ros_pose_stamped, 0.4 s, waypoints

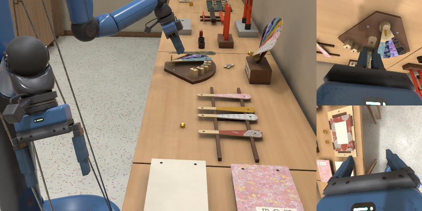R 355 -473 992, 31 -29 -91, -93 -30 -22, 94. L 396 494 916, 41 7 -91, -17 98 -1, 17. Base. Camera 679 -992 1435, -22 86 -46, 97 25 0
right_pose: {position: {x: 0.3546, y: -0.4728, z: 0.9922}, orientation: {x: 0.778, y: -0.590, z: 0.214, w: 0.022}}
right_gripper: {position: 0.0940}
left_pose: {position: {x: 0.3958, y: 0.4940, z: 0.9156}, orientation: {x: -0.086, y: 0.973, z: 0.016, w: 0.212}}
left_gripper: {position: 0.0168}
base: {forward: 0.0000, left: 0.0000, turn_left: 0.000}

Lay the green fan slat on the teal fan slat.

left_pose: {position: {x: 0.3828, y: 0.5278, z: 0.9154}, orientation: {x: -0.087, y: 0.974, z: 0.018, w: 0.210}}
left_gripper: {position: 0.0000}
base: {forward: 0.0002, left: -0.0002, turn_left: 0.000}
